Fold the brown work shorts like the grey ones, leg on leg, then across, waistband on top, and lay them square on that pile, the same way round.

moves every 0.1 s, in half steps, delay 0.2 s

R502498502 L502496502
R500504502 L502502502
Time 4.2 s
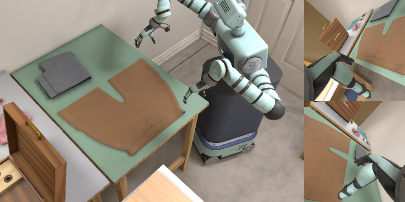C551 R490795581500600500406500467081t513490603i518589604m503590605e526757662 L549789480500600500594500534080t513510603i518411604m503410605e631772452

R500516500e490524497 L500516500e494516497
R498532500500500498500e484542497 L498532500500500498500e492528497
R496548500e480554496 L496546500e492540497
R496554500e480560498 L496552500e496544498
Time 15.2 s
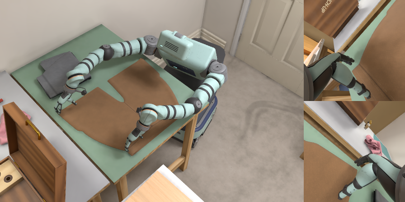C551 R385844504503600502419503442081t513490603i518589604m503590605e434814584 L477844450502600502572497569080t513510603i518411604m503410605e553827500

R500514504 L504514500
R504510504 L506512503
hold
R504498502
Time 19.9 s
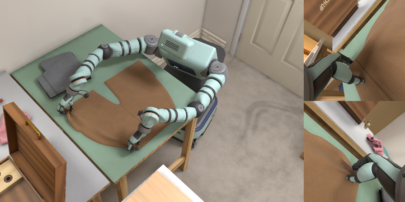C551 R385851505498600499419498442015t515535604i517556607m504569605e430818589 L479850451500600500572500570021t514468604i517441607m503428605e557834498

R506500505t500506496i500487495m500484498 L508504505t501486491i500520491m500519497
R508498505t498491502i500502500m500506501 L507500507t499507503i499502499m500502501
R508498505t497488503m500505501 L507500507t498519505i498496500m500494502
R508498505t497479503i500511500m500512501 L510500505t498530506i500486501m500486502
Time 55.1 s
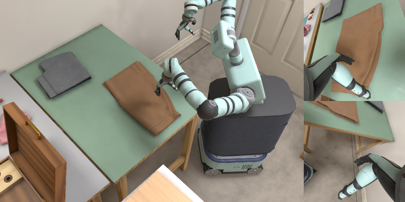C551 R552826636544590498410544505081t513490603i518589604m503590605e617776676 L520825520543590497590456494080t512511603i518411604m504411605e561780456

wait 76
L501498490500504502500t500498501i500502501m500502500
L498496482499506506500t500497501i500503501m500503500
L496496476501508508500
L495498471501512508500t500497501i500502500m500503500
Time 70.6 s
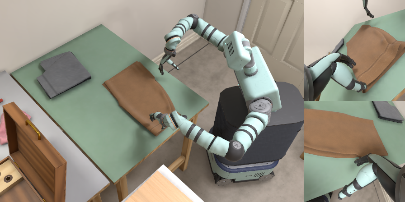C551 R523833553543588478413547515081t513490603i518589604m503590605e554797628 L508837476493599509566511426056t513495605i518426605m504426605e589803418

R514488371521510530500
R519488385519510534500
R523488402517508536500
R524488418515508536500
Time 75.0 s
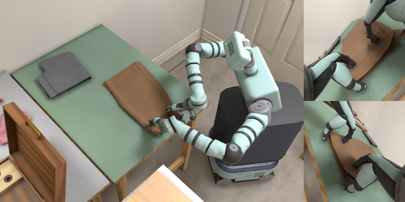C551 R530849497492600503406491534056t513505604i517573605m503574605e556789561 L507849476494600506566509425056t513495605i518426605m504426605e587808419

R502498502 L502502502
R502498502 L502502504
L502502504
R502500502 L502502502
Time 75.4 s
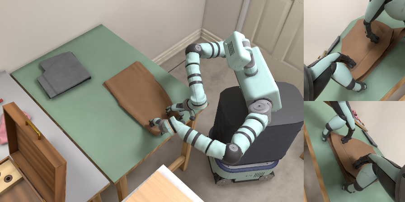C551 R530850497492600503406491534056t513505604i517573605m503574605e555790561 L507850477494600506566509425056t512495604i518426605m504426605e587808419

hold
R500498502 L502502502
hold
R500498502 Lt501500500
R502500502 Lm500501501
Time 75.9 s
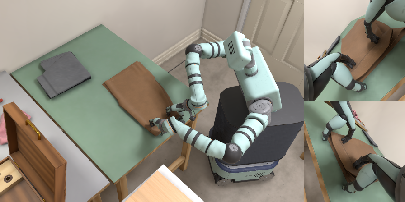C551 R530850497492600503406491534056t513505604i517573605m503574605e555790561 L507850476494600506566508425056t512495604i518427605m504426605e587808419

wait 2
Ri501500500
Rt500499500
hold
Lt501499500
R500498502t500501500i500498500m500497500 L502500502i500501500
Rt500506500i499496500m500498500 Lt501493500i500505500m500503499
R498498504t501514500i499492500m500496500 L500500504t501485500i500510500m500505499
Rt501523497i499486499m500493499 L499500506t501476498i500515499m500509499
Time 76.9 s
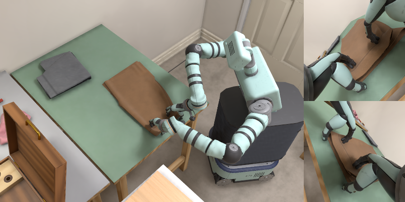C551 R530850497492600503406492534054t513506604i518572605m503573605e555790561 L507850476494600506566508425054t513495604i518428605m503427606e587808419

R498500504t501524495i500484498m500491499 L499500506502500500500t501475496i500516498m500510499
Rt499493500i500501500m500498500 Lt501479494i500516497m500511498
R500498502502500502500t499487502i501504500m500499501 L500500504t501490497i500511498m500508499
R500498502i500506501 Lt500501500i500503499m500503500
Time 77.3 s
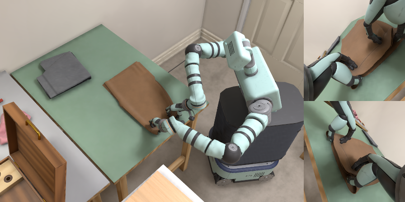C551 R529850498492600503406491534024t513527602i518561605m504565604e555790561 L507850477494600507566509425016t514469601i518443604m504438604e587809419

R498500504500500502500t500496501i500501501m500497501 L500500504500500502500t499511503i500497501m500499501
R498500504500500502500t500503500i500497500m500499500 L500500504502500502500t499516503i500492501m500496501
R498500504t501511499i500492499m500498500 L500500504t499513503i500493502m500498502
R498502504502500502500t502521495i500486497m500494498 L500502504502500502500i500494501m500498501
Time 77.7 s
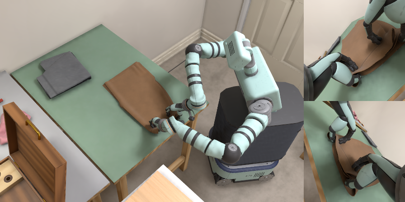C551 R528850498490599504407490534036t513516604i518565606m504564605e555790561 L506850478493599508566511425022t513476603i518443604m504440604e587809419

R498500504502500504500t503528490i499481495m500491497 L499502506502500502500t500501501i500499501m500501501
R498498502i499484496m500491498 L500502504502500502500t500495500i500502500m500501500
R498500502502500504500t501511496m500494499 L500504504502500502500t501486497i500508498m500503499
R498500504t500505499i500491498m500496500 L500504504504500502500t502476493i499514496m500507498
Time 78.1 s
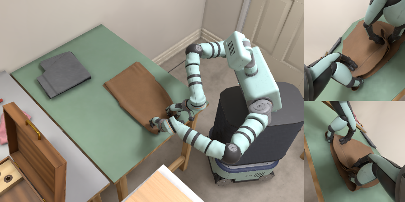C551 R527850498488599505407487534004t515538599i517553603m504556603e556790560 L506850478491599509566513426030t513482605i518439605m504439605e587809419

R498500504502500504500m500496500 L497500506504500502500t503472489i499518494m500509497
Rt500504499i500492498 L500498504504500502500m500508498
R500498504502500504500t500505499i500492498 L500502504504500504500t501485493i500513496m500507498
R498500504502500504500i500491497m500496499
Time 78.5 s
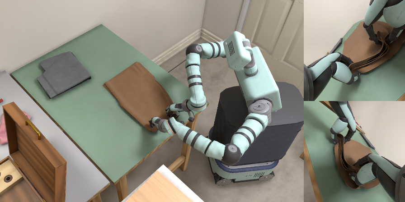C551 R527850498485599506407484534002t514538600i517552604m504554604e556789560 L505850479490599512565516426004t515463600i517448603m504445603e587810419

R498500504502500504500t500509497i500490497m500495499 L500504504502500502500t501485493i500514495m500507498
R498500504501500506500t501515493i499485494m500493498 L498504504504500504500i499515495
R496500504501500506500t501516492i499484494 L498504504506500505500t501484492m500507498
R496500504501500506500t501517491m500493497 L498504504506500505500t501483492i499516494
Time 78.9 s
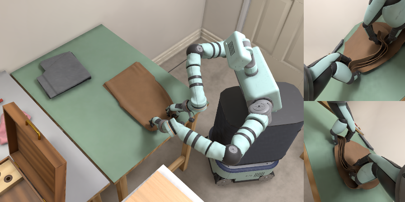C551 R526850499481598507408479533001t514538601i517551604m503552604e557789559 L505851480486598515565521427003t515463601i517449604m504448603e587811418

R498500504503500506500i500483493 L498504504506500505500m500507498
R500500504502500504500m501493497
R500500504500500502500t502517491 L500502502t501482492
Li501517494
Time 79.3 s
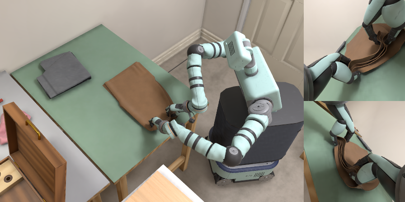C551 R526850499477597509409475533000t514538601i517551605m503551604e557789558 L504851480483597519564525427002t515463601i516449604m503449604e588813418

Lt501482491m501507497
R500500502 Lt501481491i500518493m501508497
Lt500481490
hold
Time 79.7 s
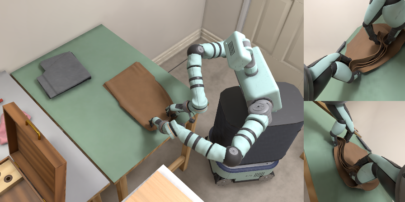C551 R525850499477597509409475533000t514538601i517551605m504551604e557789558 L504851480483597519564525427002t517463602i519449605m504449604e588813418

R500494504 L500496502m500508497
R497488506498500498500 L498490504496500498500
R497480506496500496500e501486506 L497482506496500496500
R497476508494500495500i500482493m500493497e501482510 L497476506494500495500t500480490m500508497
R497470508494502495500 L497470508494500495500
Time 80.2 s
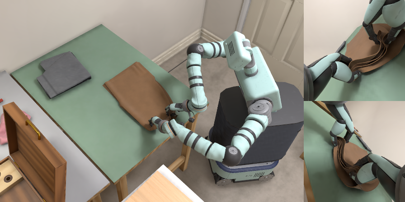C551 R525848500479597507408478533000t514538601i517551605m504551604e557786559 L503848481486598517564522427001t517463602i520449605m504450604e587812419

R497468510494502495500t502518491 L497468510494500495500i497518493
R495466510493500493500m500493497 L495466508493500493500m500508496
R495464510493500493500i499482492 L493464509493500493500t500479489i498519492
R493464513493500493500m500492497 L493462511493500493500
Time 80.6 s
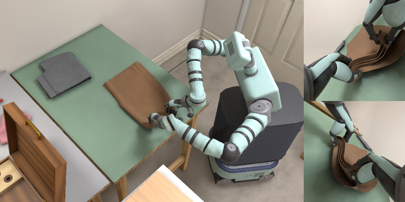C551 R524842501482598503408482535000t515538601i518551605m504551604e557783564 L502843482489599513565516426001t516463602i518449605m504450604e584808421

R493462513491500491500t502519490 L493462511491500491500m500508497
R493464513491500491500 L491462513491500491500i491516493m500509496
R491466513491500491500i501481492 L491464515491500493500t501478488
R491466515491500491500 L491466515491500493500
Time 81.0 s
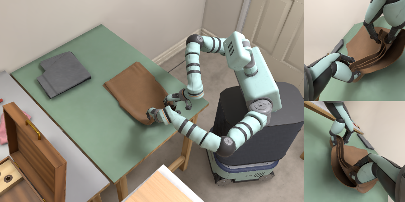C551 R522834503489599496407492536000t514538601i516551605m503550604e556780570 L500834484497600506566507425000t514463602i522451605m503451604e579803427

R491468515491500491500 L491468513491500491500i497518492
R491472515493500493500 L491470513491500491500i498519491
R491474513493500493500t500519490m501493497 L491472515493498493500
R493478513493500493500 L493476513493498493500t503478488
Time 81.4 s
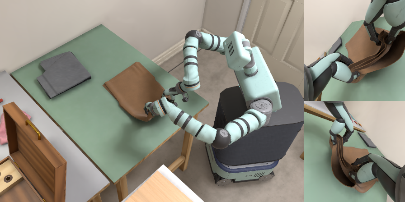C551 R519828506496599489407500536000t516539601i523549605m503549604e555778576 L498828486503600499566497425000t514464602i523452605m503451604e574798434

R493480513493500493500 L493480511492500495500t502477488i492515493
R495484510495500493500t501520490m500493497 L495484512494500495500i491514494
R495486508496500496500 L497486510494500495500i494516493
L500490504i499519491
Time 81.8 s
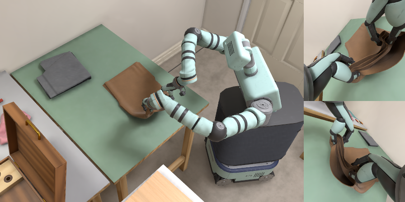C551 R518824508501599485407506536000t516539602i524549605m504549604e554778580 L496825488508600494566491425000t511463602i517451605m503451604e571795441

R502496502498500500500i493482492 Lm501509496
Rt500520489m500492496 Li494516492
Li497518492
hold
